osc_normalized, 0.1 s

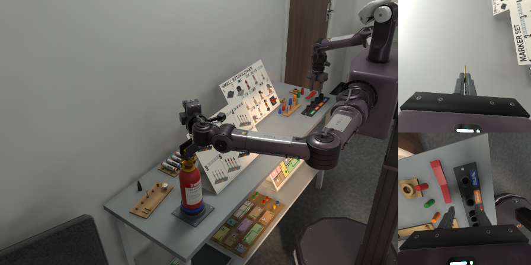R 419 -586 86, 0 0 -100, -97 25 0, 48. L 594 477 470, 76 -65 1, 2 1 -100, 3. Base. Camera -105 1390 1084, 49 -68 -54, -84 -54 -7

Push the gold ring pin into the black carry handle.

[0.002, -0.001, -0.002, 0.000, 0.000, 0.000, 0.14, 0.003, -0.002, -0.001, 0.000, 0.000, 0.000, 1.00, -0.066, -0.153, 0.052]
